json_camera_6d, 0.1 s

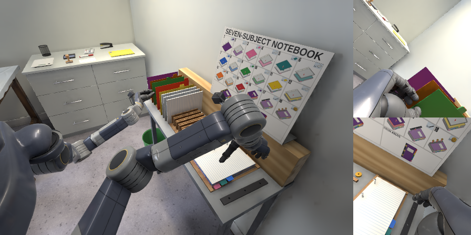R 188 112 541, -17 70 69, 90 -18 41, 96, tips 15 -12 123, 21 106 124, 4 106 125, -13 107 122, -28 104 102. L -147 -148 1038, 75 -39 52, 66 45 -61, 10, tips 15 -34 125, 21 -59 126, 4 -60 125, -12 -60 122, -27 -62 109. Base. Camera 594, -1 -80 -60
{"right": {"position": [0.188, 0.112, 0.541], "rotation": [-0.411, -0.687, 0.600, 0.896, -0.182, 0.405], "gripper": 0.096, "thumb": [0.015, -0.012, 0.123], "index": [0.021, 0.106, 0.124], "middle": [0.004, 0.106, 0.125], "ring": [-0.013, 0.107, 0.122], "little": [-0.028, 0.104, 0.102]}, "left": {"position": [-0.147, -0.148, 1.038], "rotation": [-0.008, -0.804, -0.595, 0.656, 0.445, -0.610], "gripper": 0.010, "thumb": [0.015, -0.034, 0.125], "index": [0.021, -0.059, 0.126], "middle": [0.004, -0.060, 0.125], "ring": [-0.012, -0.060, 0.122], "little": [-0.027, -0.062, 0.109]}, "base": [0.000, 0.000, 0.000]}

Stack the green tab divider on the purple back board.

{"right": {"position": [0.188, 0.112, 0.541], "rotation": [-0.411, -0.687, 0.600, 0.896, -0.182, 0.405], "gripper": 0.096, "thumb": [0.015, -0.012, 0.123], "index": [0.021, 0.106, 0.124], "middle": [0.004, 0.106, 0.125], "ring": [-0.013, 0.107, 0.122], "little": [-0.028, 0.104, 0.102]}, "left": {"position": [-0.139, -0.149, 1.040], "rotation": [-0.005, -0.804, -0.595, 0.657, 0.446, -0.608], "gripper": 0.010, "thumb": [0.015, -0.034, 0.125], "index": [0.021, -0.058, 0.125], "middle": [0.004, -0.060, 0.125], "ring": [-0.012, -0.060, 0.122], "little": [-0.027, -0.062, 0.109]}, "base": [0.000, 0.000, 0.000]}
